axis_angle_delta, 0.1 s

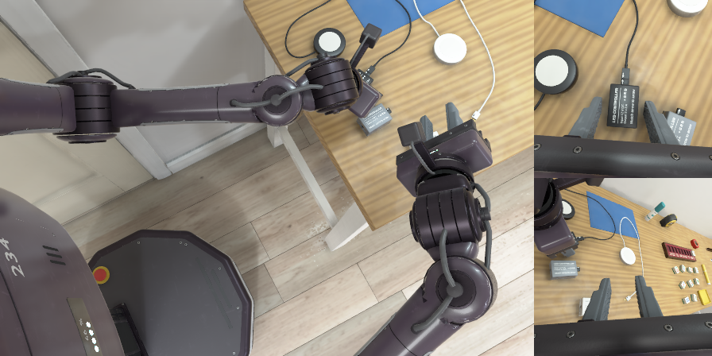R 641 21 170, 55 61 -56, 77 -11 63, 30. L 615 168 19, 46 18 -87, 37 -93 0, 52. Camera 310 -92 860, 10 21 -97, 88 -47 -1

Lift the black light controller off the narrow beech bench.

right position: 0.0 0.0 0.0
left position: 0.0 0.1 0.0; gripper: 1.2
